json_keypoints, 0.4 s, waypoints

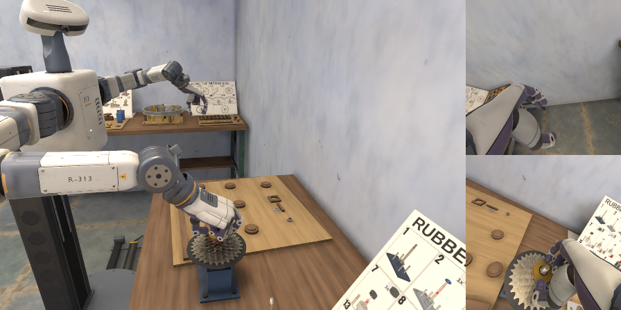R 525 -450 136, 1 20 -98, 100 -4 0, 20, tips 16 22 106, 17 71 108, 6 45 63, -10 42 57, -22 41 51. L 466 362 237, 1 -1 -100, -86 -50 -1, 55, tips 15 -12 124, 24 -82 125, 7 -82 125, -10 -40 66, -21 -39 59. Base. Camera 513 -963 526, 9 93 -36, 100 -9 0
{"right": {"points": [524.4, -474.6, 253.6, 504.9, -449.7, 136.1, 545.2, -451.2, 136.0], "thumb": [16.3, 22.3, 106.4], "index": [17.2, 70.6, 107.7], "middle": [6.2, 44.8, 62.9], "ring": [-9.8, 41.6, 56.5], "little": [-21.9, 41.0, 51.1]}, "left": {"points": [464.6, 362.6, 357.0, 433.7, 342.7, 236.7, 498.6, 380.4, 237.2], "thumb": [15.0, -11.8, 124.2], "index": [23.8, -81.9, 125.4], "middle": [6.6, -81.7, 125.5], "ring": [-9.8, -40.0, 66.0], "little": [-21.2, -39.3, 59.2]}, "base": [0.0, 0.0, 0.000]}

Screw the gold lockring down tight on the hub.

{"right": {"points": [509.9, -468.8, 253.3, 516.4, -441.5, 136.0, 535.6, -457.8, 135.9], "thumb": [17.2, 27.5, 104.8], "index": [18.1, 63.9, 105.3], "middle": [6.2, 43.8, 64.0], "ring": [-10.7, 42.8, 55.4], "little": [-21.7, 41.5, 50.7]}, "left": {"points": [465.3, 362.2, 356.3, 434.0, 342.1, 236.1, 499.5, 380.2, 236.6], "thumb": [15.1, -11.8, 124.1], "index": [23.7, -82.1, 125.4], "middle": [6.6, -81.9, 125.5], "ring": [-9.9, -40.2, 65.6], "little": [-21.3, -39.8, 58.8]}, "base": [-0.1, 0.6, 0.000]}
